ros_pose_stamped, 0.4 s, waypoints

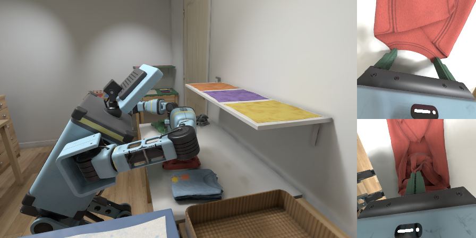R 465 38 103, 2 32 -95, 100 -6 0, 2. L 504 339 15, -2 -25 -97, -100 6 1, 95. Base. Camera 234 -948 598, 22 92 -33, 97 -24 -1
right_pose: {position: {x: 0.4645, y: 0.0381, z: 0.1030}, orientation: {x: -0.718, y: -0.676, z: -0.120, w: 0.111}}
right_gripper: {position: 0.0017}
left_pose: {position: {x: 0.5036, y: 0.3388, z: 0.0153}, orientation: {x: 0.680, y: -0.722, z: 0.084, w: 0.096}}
left_gripper: {position: 0.0951}
base: {forward: 0.0000, left: 0.0000, turn_left: 0.000}

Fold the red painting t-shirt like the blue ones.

right_pose: {position: {x: 0.4691, y: -0.0030, z: 0.1021}, orientation: {x: -0.710, y: -0.668, z: -0.162, w: 0.152}}
right_gripper: {position: 0.0000}
left_pose: {position: {x: 0.5037, y: 0.3384, z: 0.0134}, orientation: {x: 0.680, y: -0.723, z: 0.086, w: 0.093}}
base: {forward: 0.0001, left: 0.0002, turn_left: 0.000}
